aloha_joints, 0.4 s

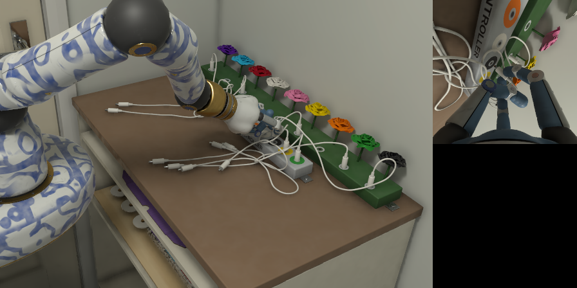R joints 54 53 53 124 21 -42 -54, 635 -82 920, 83 -7 -55, 55 -6 84, 17, tips 0 28 101, 10 -1 142, -11 -1 142. Torso joints 540. Base. Camera -67 -922 1585, 45 70 -55, 85 -52 4
[0.949, 0.919, 0.932, 2.168, 0.363, -0.734, -0.935, 0.12, 0.000, 0.028, 0.101, 0.010, -0.001, 0.142, -0.011, -0.001, 0.142, 0.540, 0.000, 0.000, 0.000]

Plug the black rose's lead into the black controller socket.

[0.939, 0.958, 0.912, 2.162, 0.329, -0.757, -0.928, 0.09, 0.000, 0.028, 0.102, -0.008, -0.003, 0.133, 0.007, -0.002, 0.132, 0.540, 0.000, 0.000, 0.000]
